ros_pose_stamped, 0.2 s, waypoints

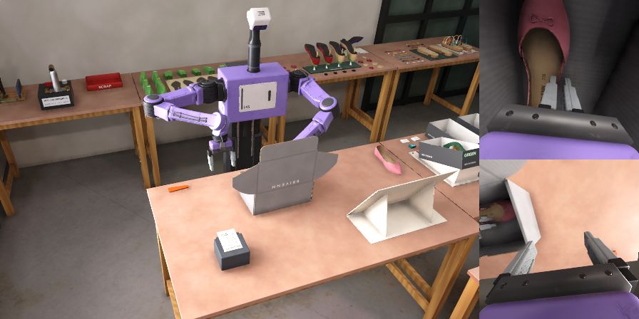R 417 -267 212, 18 1 -98, 6 -100 0, 94. L 473 14 29, 0 0 -100, -100 -3 0, 14. Base. Camera 1868 -647 1255, -79 25 -56, 30 95 1
right_pose: {position: {x: 0.4167, y: -0.2672, z: 0.2125}, orientation: {x: -0.996, y: -0.029, z: -0.090, w: 0.003}}
right_gripper: {position: 0.0936}
left_pose: {position: {x: 0.4729, y: 0.0135, z: 0.0288}, orientation: {x: 0.719, y: -0.695, z: -0.002, w: 0.001}}
left_gripper: {position: 0.0143}
base: {forward: 0.0000, left: 0.0000, turn_left: 0.000}

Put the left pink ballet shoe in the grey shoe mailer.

right_pose: {position: {x: 0.4168, y: -0.2673, z: 0.2124}, orientation: {x: -0.996, y: -0.029, z: -0.090, w: 0.003}}
left_pose: {position: {x: 0.4708, y: 0.0137, z: 0.0586}, orientation: {x: 0.719, y: -0.695, z: -0.002, w: 0.001}}
base: {forward: -0.0001, left: 0.0000, turn_left: 0.000}
